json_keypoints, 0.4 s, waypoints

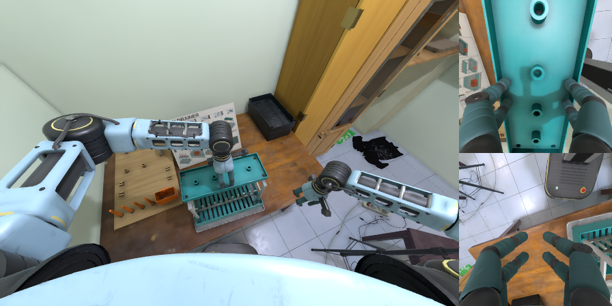R 334 -300 209, 0 0 -100, -9 100 0, 22, tips 19 -19 131, 19 19 131, -19 19 131, -19 -19 131. L 396 35 297, 0 0 -100, -95 -32 0, 82, tips 19 52 133, 19 -46 133, -19 -46 133, -19 52 132. Base. Camera 125 1 835, 57 2 -82, 3 -100 0
{"right": {"points": [333.4, -299.6, 328.7, 335.5, -320.4, 208.7, 331.8, -278.8, 208.6], "thumb": [18.6, -19.0, 131.1], "index": [18.6, 18.9, 130.9], "middle": [-18.6, 19.2, 130.9], "ring": [-18.6, -18.9, 130.8]}, "left": {"points": [395.7, 34.1, 417.4, 347.7, 18.3, 297.2, 444.3, 50.8, 297.6], "thumb": [18.6, 52.0, 132.9], "index": [18.6, -46.1, 133.2], "middle": [-18.6, -46.3, 133.1], "ring": [-18.6, 51.7, 132.3]}, "base": [0.0, 0.0, 0.000]}

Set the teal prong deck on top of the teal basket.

{"right": {"points": [333.4, -299.8, 328.6, 335.4, -320.7, 208.6, 331.7, -279.0, 208.6], "thumb": [18.6, -19.0, 130.3], "index": [18.6, 19.6, 130.9], "middle": [-18.6, 19.4, 130.9], "ring": [-18.6, -19.7, 130.8]}, "left": {"points": [396.5, 33.6, 402.5, 335.5, 12.7, 281.8, 459.9, 55.8, 283.3], "thumb": [17.6, 89.1, 116.3], "index": [18.6, -97.8, 107.3], "middle": [-18.6, -97.9, 107.2], "ring": [-18.6, 97.3, 107.4]}, "base": [0.1, 0.0, 0.000]}
